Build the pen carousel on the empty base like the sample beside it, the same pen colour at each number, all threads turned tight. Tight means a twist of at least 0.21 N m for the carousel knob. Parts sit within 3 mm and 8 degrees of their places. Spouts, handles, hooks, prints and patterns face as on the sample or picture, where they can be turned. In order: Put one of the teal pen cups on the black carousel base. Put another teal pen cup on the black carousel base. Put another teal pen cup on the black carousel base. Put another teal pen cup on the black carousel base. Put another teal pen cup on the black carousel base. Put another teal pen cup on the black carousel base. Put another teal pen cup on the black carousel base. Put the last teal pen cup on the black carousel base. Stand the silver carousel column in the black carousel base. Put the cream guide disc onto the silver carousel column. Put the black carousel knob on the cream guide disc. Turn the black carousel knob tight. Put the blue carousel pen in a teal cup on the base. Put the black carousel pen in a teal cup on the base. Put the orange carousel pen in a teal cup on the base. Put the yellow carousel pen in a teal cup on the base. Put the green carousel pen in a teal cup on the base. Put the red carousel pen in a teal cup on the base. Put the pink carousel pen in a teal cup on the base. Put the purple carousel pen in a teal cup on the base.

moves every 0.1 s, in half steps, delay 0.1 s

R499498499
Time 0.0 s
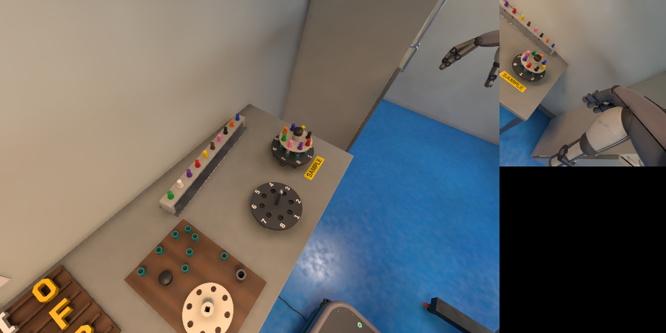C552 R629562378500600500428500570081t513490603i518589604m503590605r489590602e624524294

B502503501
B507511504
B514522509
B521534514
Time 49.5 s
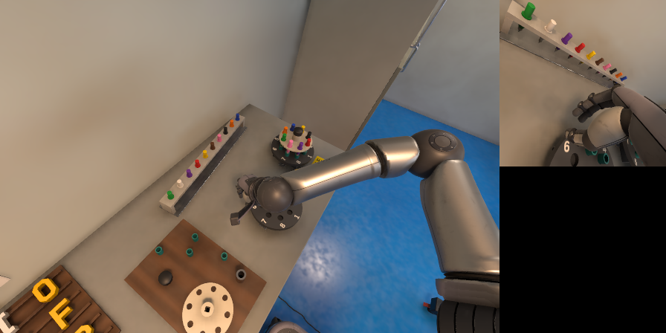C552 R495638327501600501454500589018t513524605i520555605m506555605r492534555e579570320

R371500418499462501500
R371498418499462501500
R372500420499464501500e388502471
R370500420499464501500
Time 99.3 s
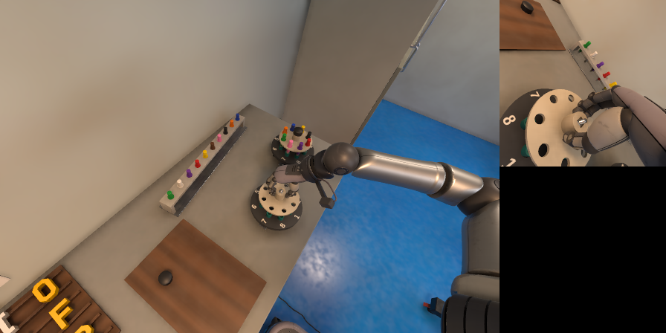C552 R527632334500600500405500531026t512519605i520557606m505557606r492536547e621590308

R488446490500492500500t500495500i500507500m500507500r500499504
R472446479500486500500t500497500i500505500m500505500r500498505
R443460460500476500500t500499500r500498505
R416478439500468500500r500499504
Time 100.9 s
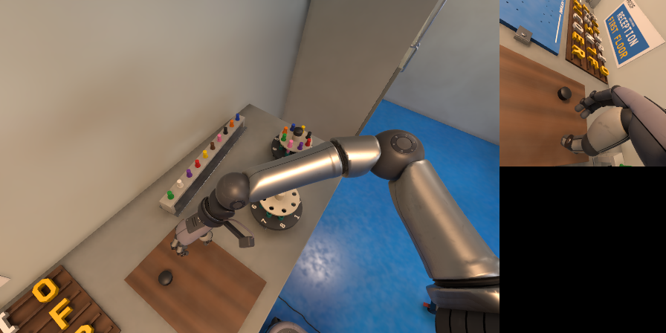C552 R469636294501600500409501459036t512515605i520563606m505563606r492534556e559573317

R405540428500464503500
R428538444500472503500
R457526466
R479514481
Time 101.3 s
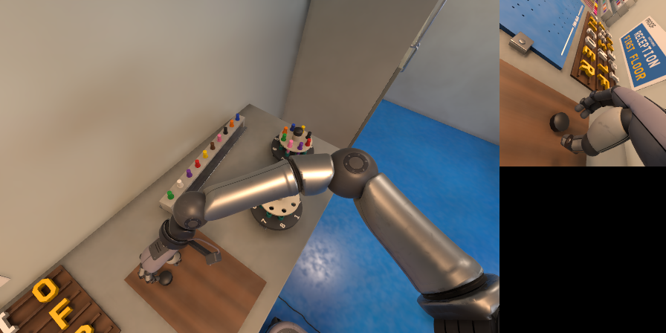C552 R456642284500600500417500444036t512515605i520563606m505563606r492534556e545579311

R493506493500496500500
hold
hold
hold
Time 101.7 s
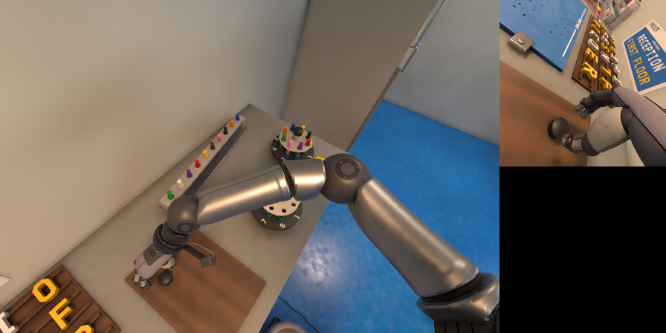C552 R455643284500600500418500443036t512515605i520563606m505563606r492534556e543580311

R501512499t500497500i500504500m500504500
R503526497t500496500i500505500m500505500
R503540497i500504500
R501544499
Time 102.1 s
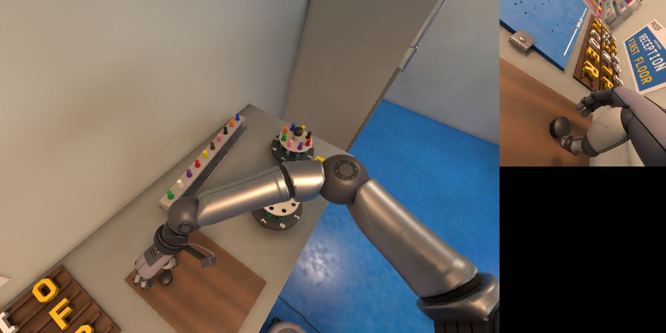C552 R455646284500600500418500443043t512512605i520568606m505568606r492534556e543582311

R500540497
R500532497
R500520497
hold
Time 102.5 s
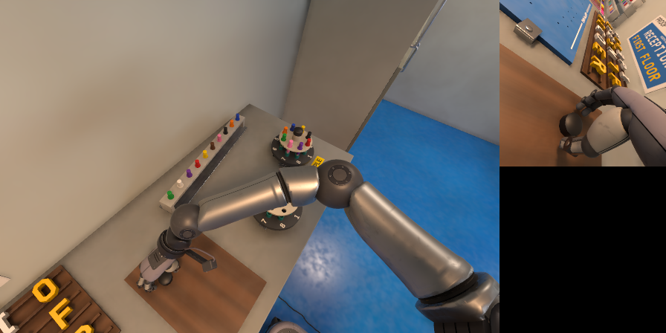C552 R455652284500600500418500443044t512511605i520568606m505568606r492534556e542584310

hold
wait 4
R503498497
hold
hold
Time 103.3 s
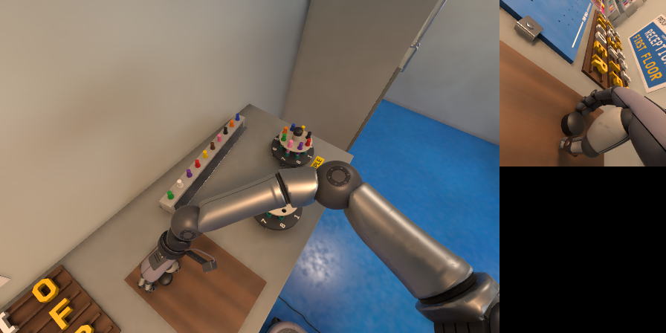C552 R455652283500600500418500443044t512511605i520568606m505568606r492534556e542584310

hold
hold
R500500497t501506500i500495500m500494500
R500502497
R500504497i500495500m500494500
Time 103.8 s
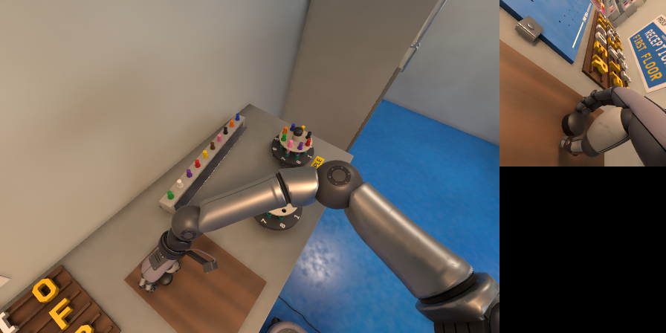C552 R455652283500600500418500443037t513515605i520565606m505564606r492534556e542584310

Rt500505500i500494500m500494500
Rt500504500i500494500m500494500
Rt500504500i500494500m500494500
Rt500500499i500494500m500499500
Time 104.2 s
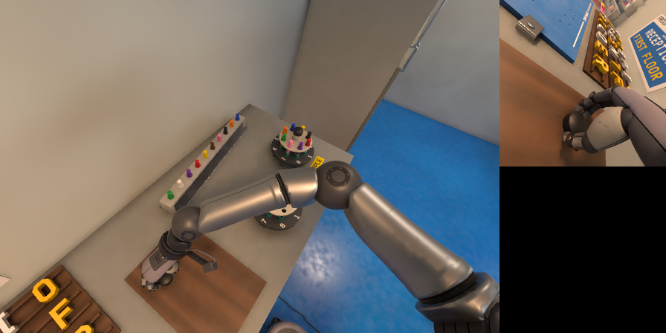C552 R455653283500600500418500443027t513518605i520558606m505558606r492534556e542585310

Rt500501499i500498499m500498499
Rt500509498i499497499m500496498r500500499
R501496499t501516497i499495498m500493497r500500497
R501478499500496500500t502520495i499492498m499491497
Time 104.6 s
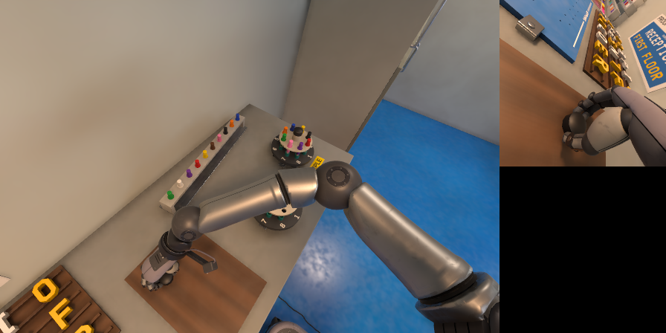C552 R455653283500600500418500443025t512519604i520557605m506557605r492534554e542585310

R507458502500492500500t502518496e510492507
R521432513500482500500i499491498r500500498
R543416528501472501500r500500498
R569412547500462500500r500500498
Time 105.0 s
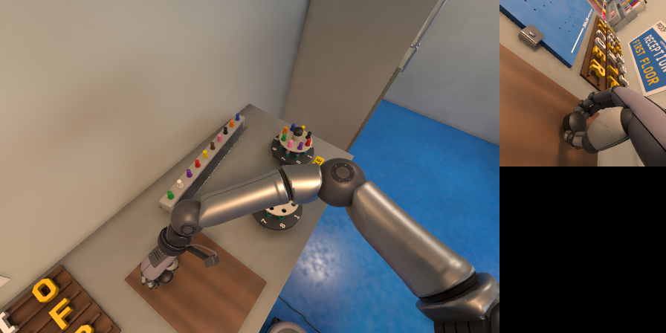C552 R458645285500600500422500437023t513521604i521557605m505556605r492534552e545583312

R590420561500456500500
R605436571500454500500r500500498
R612448576500454500500e588500532
R618458579500454500500
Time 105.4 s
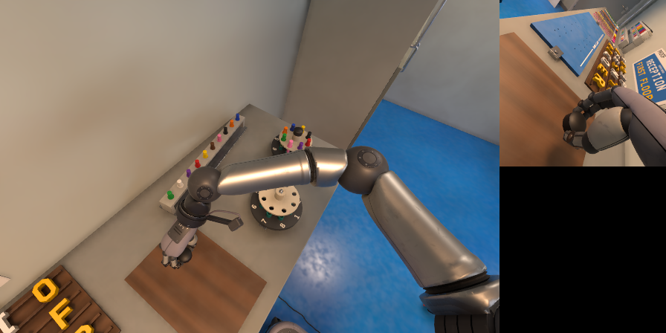C552 R472634295500600500439500421023t513521604i521557606m505556605r492534549e557580317

R619462580500454500500r500501498
R619466580499452499500
R619466580499452499500
R619466580499452499500
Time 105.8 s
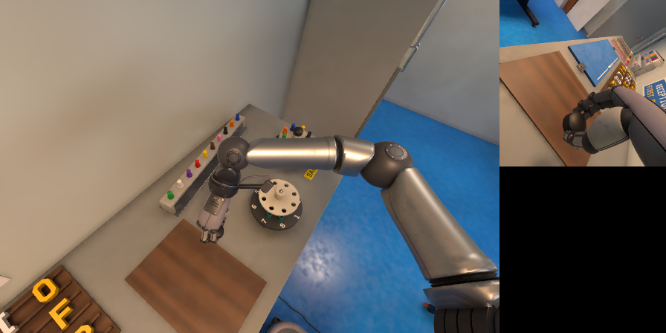C552 R490629308500600500460500408023t513521604i521557606m505556605r492535548e570580321

R621466582500454500500r500501499
R621468582500454500500
R621470582501454499500e554498502
R618472582500454497500e542502501
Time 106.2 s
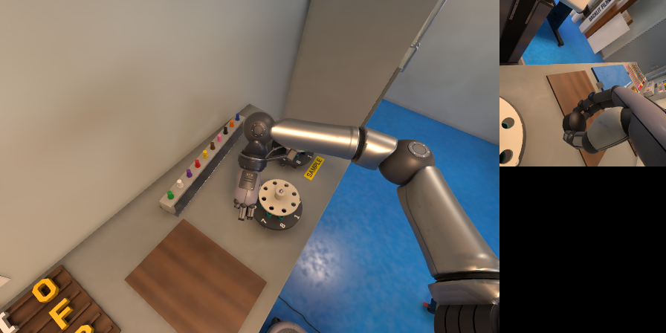C552 R508624321499600500484500401023t513521604i521557606m505556605r492536547e579579321

R612478579500456497500
R594488565500462497500
R573498549501472499500
R546502528501482499500
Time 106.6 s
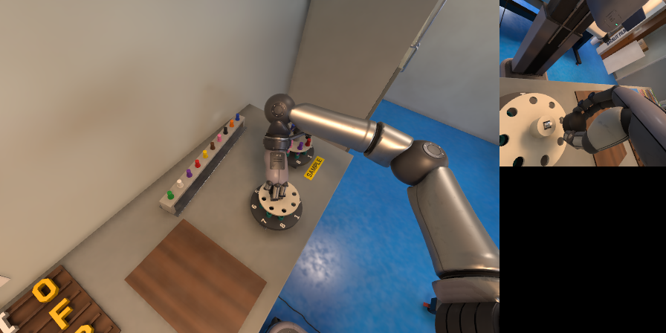C552 R524622332499600500505500400023t513521604i521557606m505556605r492536547e585579321

hold
hold
hold
hold
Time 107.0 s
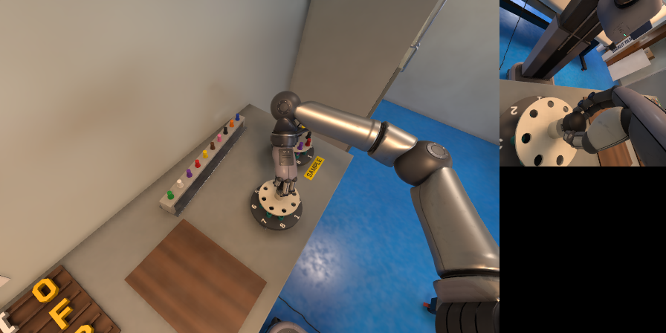C552 R527622334500600500508500400023t513521604i521557606m505556605r492536547e586579321

R499504499
R499508499i498490497m501492497
R500510497
R500510497
R500510497
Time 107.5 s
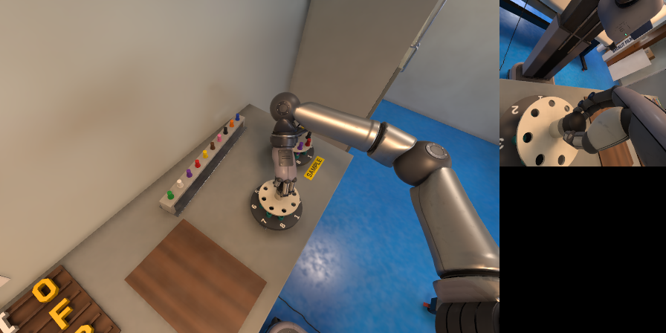C552 R527623334500600500509500400024t513520605i520557605m506556605r492536547e586580321

R500510497
R500512497
R500512497
hold
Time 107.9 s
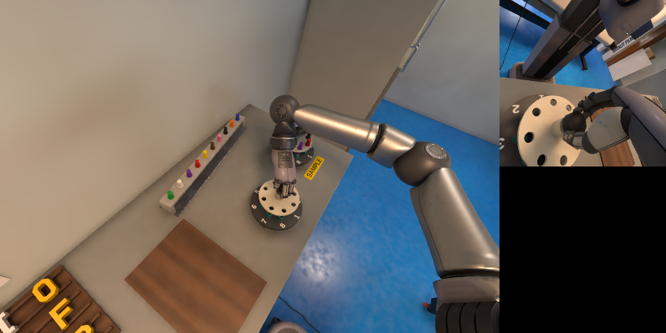C552 R527625333500600500508500400024t513520605i520556605m506556605r492536547e586580321

hold
hold
R500502500500524500500
R500502500500550500500
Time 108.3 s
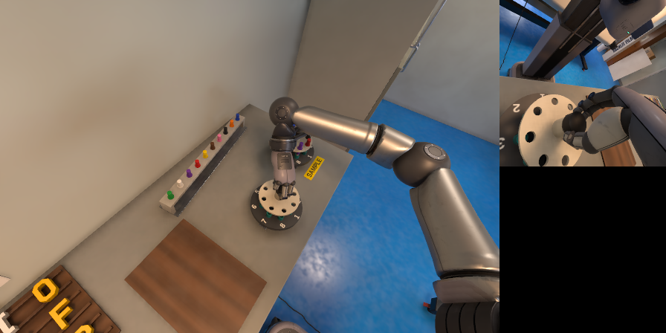C552 R527626333500600500507500400024t512520605i520556605m506556605r492536547e586580321

R500502500500588500500t503516496i499492498m499493498
R500502500500616500500t503515496
R500502500500636500500
R500502500500646500500
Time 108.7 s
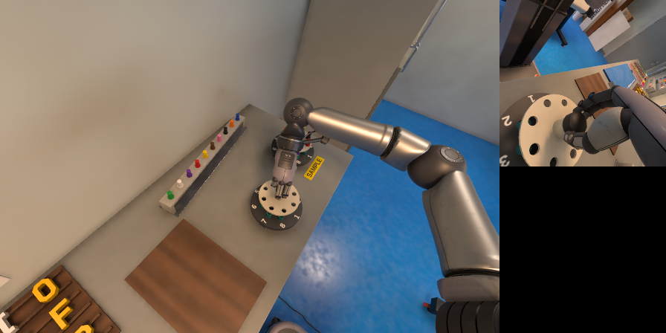C552 R527626334501600501448501414023t512521604i520557605m505557605r492536547e597581319

R500502500499648501500
R500502500499650501500
R500502500500650503500
R500502500500650503500
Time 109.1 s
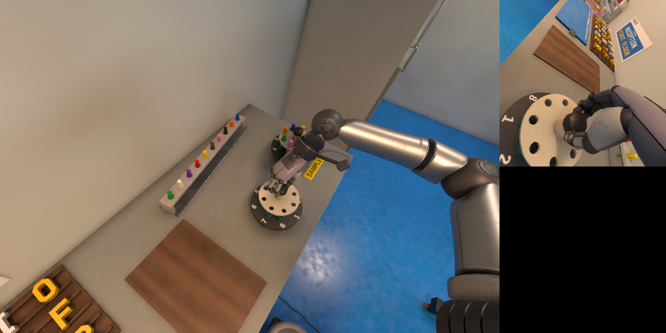C552 R527626334502600501406502466023t512521604i520557605m505557605r492536547e614584313

R500502500500650503500
R501502499501648504500t503513497i498491498
R500502500501648504500
R500502500501650504500
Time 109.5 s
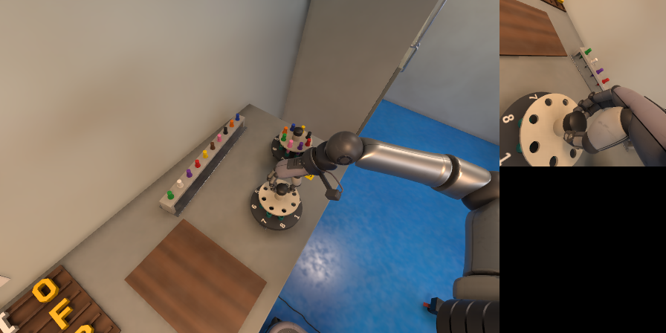C552 R527626334502600500409502542023t513521604i520557605m505557605r492536547e620586309

R500502500503650503500
R500500500503652503500
R500500500504652502500e399482551
R500500500504652502500
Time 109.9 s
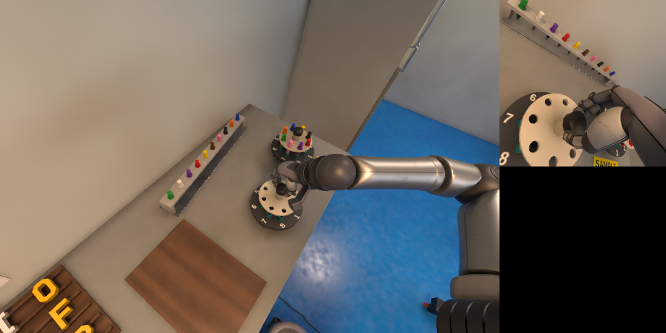C552 R527626334500600499475501597024t513520604i520557605m505556605r492536547e611583314

R500502500503650500500e374490544
R500502497501650499500
R500502497501650499500e379470523
R499502496503646497500e388448512
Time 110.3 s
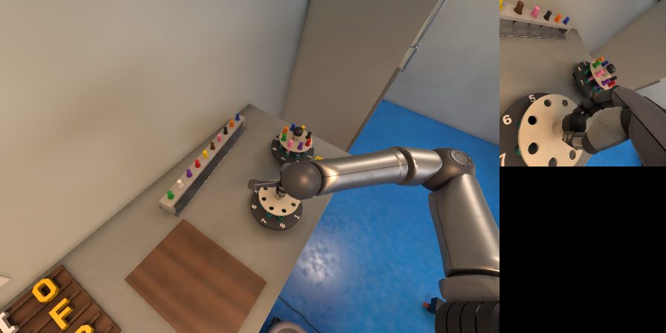C552 R527626334499600498542502591024t513519605i520556605m505555605r492536547e593581320

R500500497503632497500e405434501
R500500497503612497500t502516496i499493498m500495498e427438495
R500500497503576497500
R499500499501544499500
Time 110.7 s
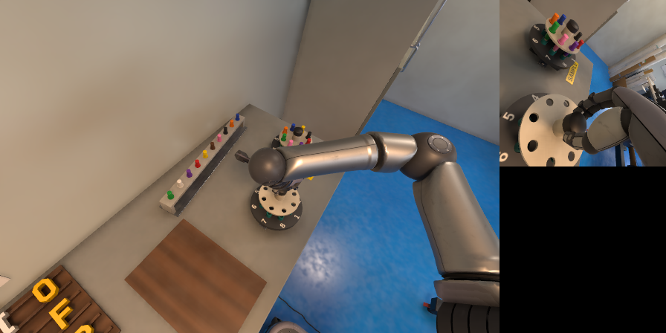C552 R527626334500600500587500550024t512520604i520556605m505556605r492536547e580572320

hold
hold
hold
hold
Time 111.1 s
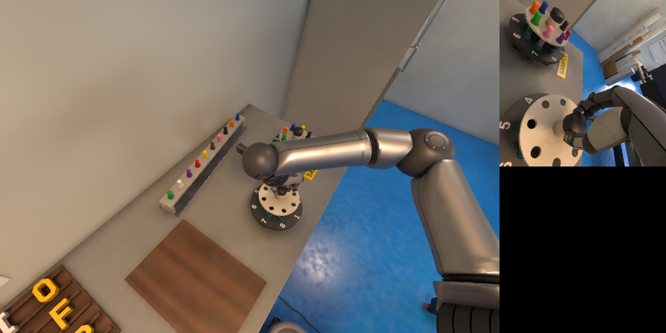C552 R527626334500600500591500542024t512520604i520556605m505556605r492536547e579571320

R501500499500498500500t503511498i499494499m500496499
R501500499500492500500t501504500i500498500m500498500e503488497
R499500499500472500500t500499500i500501500m500501500e511476495
R499500499500446500500t500498500i500502500m500502500e519460491
R499500499500412500500t500497500i500504500m500504500e539450486
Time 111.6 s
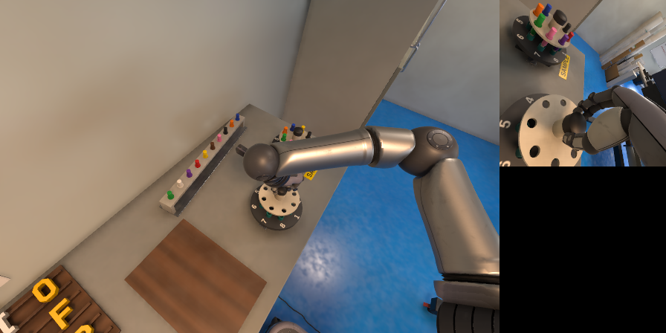C552 R527626334500600500585500552027t512518605i520558606m505557605r492536547e580568319

R500500497500386500500t500496500i500504500m500505500
R500498497500368500500i500505500m500506500r500499504
R502498496500358500500r500499505
R500498494500356500500t501500500r500500506
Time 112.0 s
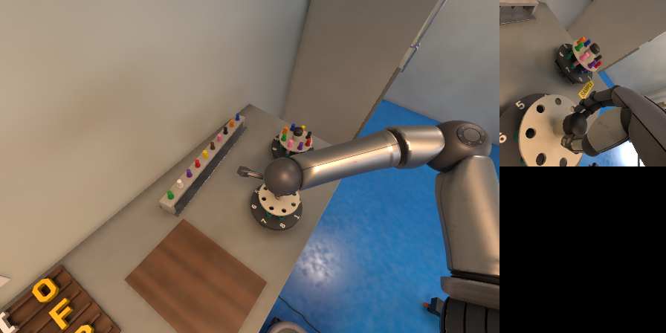C552 R527626334500600500538501592037t512514605i520563606m505564605r492535550e592565318

R499498496500354500500r500499505
R497498494501354499500
R497498494503354500500r500499502
R499498496503354500500
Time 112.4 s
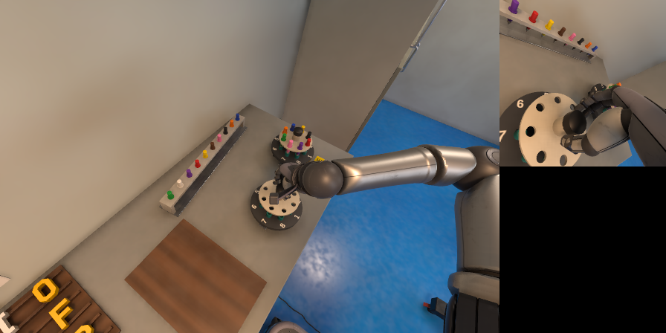C552 R527626333500600498463502593037t512514605i520564606m505564605r492534555e612580314

R499498499503354500500e568596458
R499498501503352503500
R499496501503352503500
R499496501501354504500
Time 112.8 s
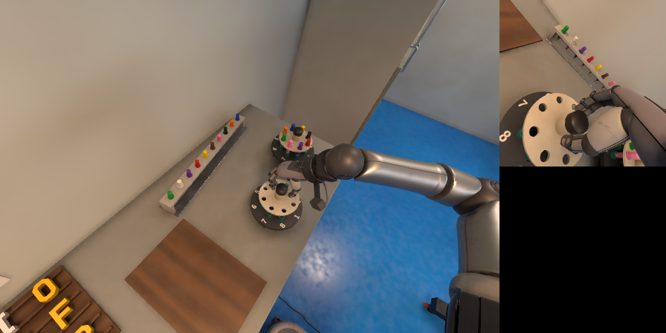C552 R527627333502600499409502540037t512514605i520564606m505565605r492534555e620592309

R499496501501354504500
R497496500501354504500
R496494498501352504500
R496494498500354503500
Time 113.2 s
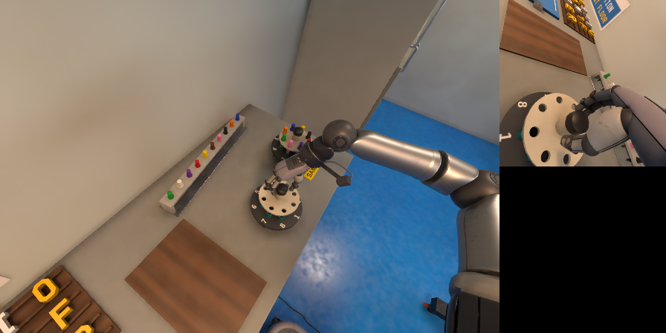C552 R528627334502600500406502466037t512514605i520564606m505565605r492534555e614584313

R496494498498354504500
R494494497498354504500
R494496497497352503500
R495496494497352503500
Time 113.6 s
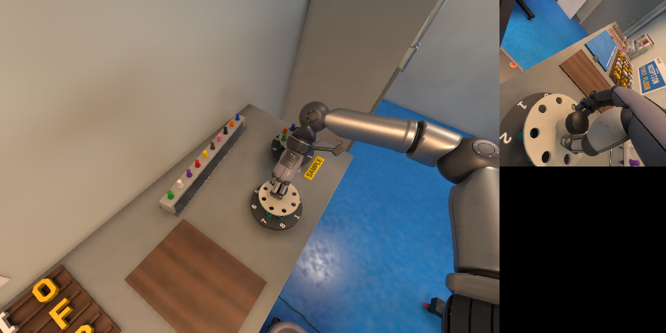C552 R528626334501600501457501410037t512514605i520564606m505565605r492534555e596570318

R496496496499356501500
R496496496499370501500
R499496496499392501500
R499498496497428500500
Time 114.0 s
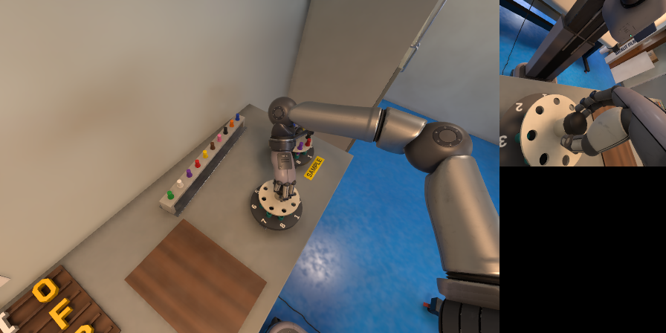C552 R527626334500600500526500403037t512514605i520564606m505565605r492534555e579566319

R500498497500460500500
hold
hold
hold
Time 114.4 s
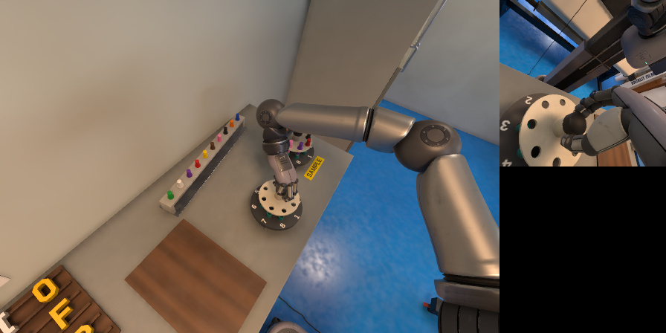C552 R527626334500600500542500409037t512514605i520564606m505565605r492534555e576565319

R500498497500500500500
Rt500505500i500495500m500495500
R500498497500502500500t500506500i500494500
R500500497500506500500i500494500m500495500
R500500497500508500500t500505500i500494500m500494500
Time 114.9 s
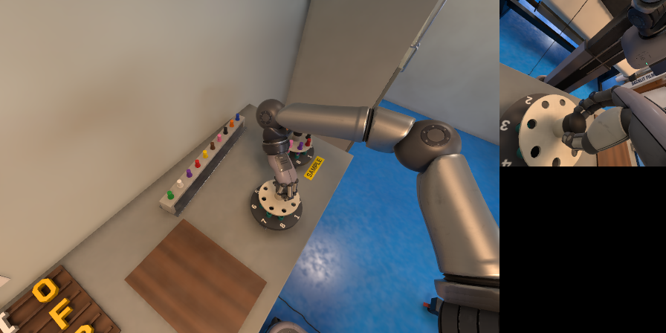C552 R527626334500600500542500409028t513519605i520558606m505560605r492534555e576565319

R500498497500510500500t500500499i500498500m500495500
R500498497500510500500
R499498499500514500500t501507499i499496499m500498499
R499498499500532500500t501514498i499493498m500496498r500500498
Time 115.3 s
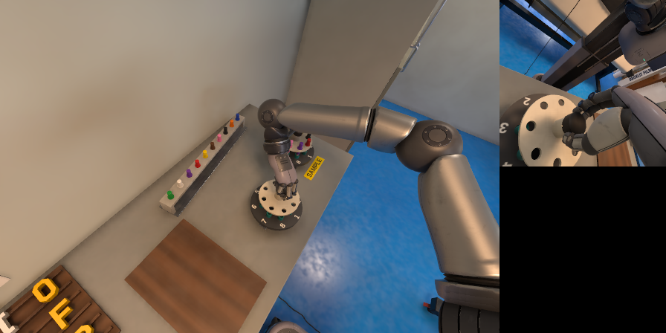C552 R527626333500600500537500407026t512518604i520557606m505557606r492534555e577565319

R500498500500558500500t502518496i499491498m500494497
R500498497500592500500t502516496r500500497e569516504
R501498499500622500500m500493497
R500498497500642500500t503515496i498490497r500500498
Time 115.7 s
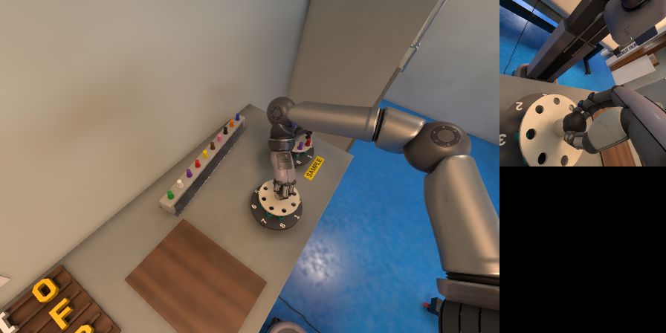C552 R527626334500600500489500401024t511521604i521557606m505557605r492534552e585567319

R501498499500652500500r500500498
R501500499500656500500
R500500497499658501500r500500498
R499500496499658501500
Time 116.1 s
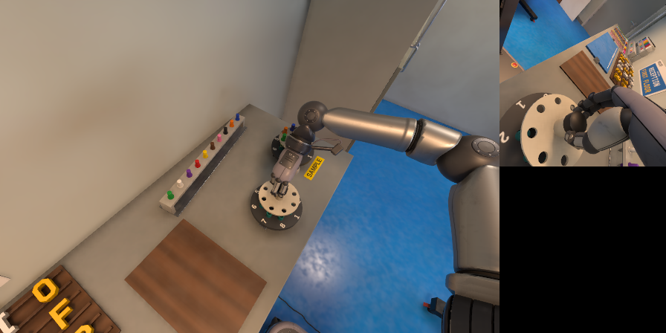C552 R527626334502600501426502432024t511522604i520558606m505558605r492534550e606574316

R499500496500658503500
R497500497500658503500t505513497m500491497r500501498
R497498497503658503500
R499498499503658503500
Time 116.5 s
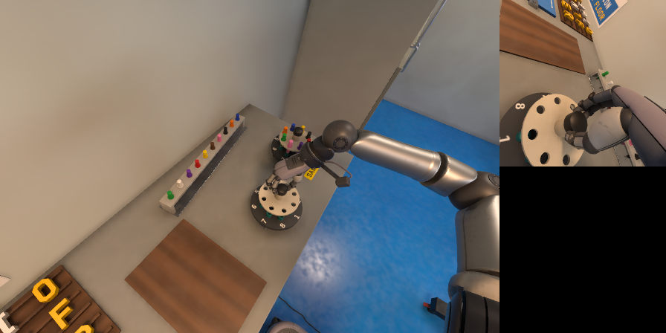C552 R527626333502600499400502508024t511521604i520557606m505558605r492534548e619592310

R500498497503658503500
R500498497503660503500t504514497r499501499
R500498497504660502500
R500498497504660502500
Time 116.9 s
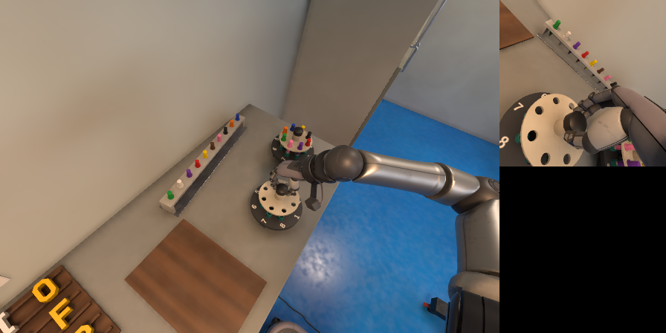C552 R527626333501600498448502585024t512521604i520557606m505558605r491536547e617587311

R500498497504660499500e374354541
R500498500504658499500
R499498499504658496500
R499498499506658497500
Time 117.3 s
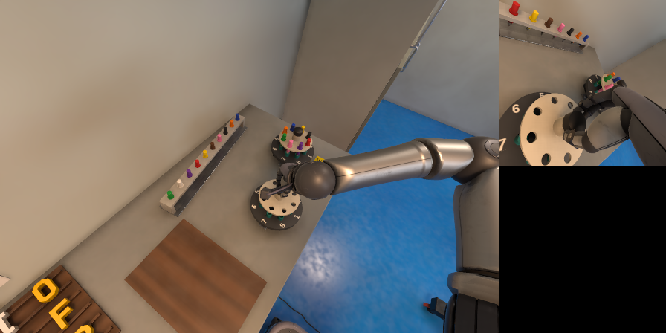C552 R527626334500600498518502598024t513520605i520557606m505556605r491536547e597566317

R499500496503654497500t502516496m500494499r500501500e363440497
R499498496503640497500e383444486
R499498496501616499500e406448479
R499498499503578500500
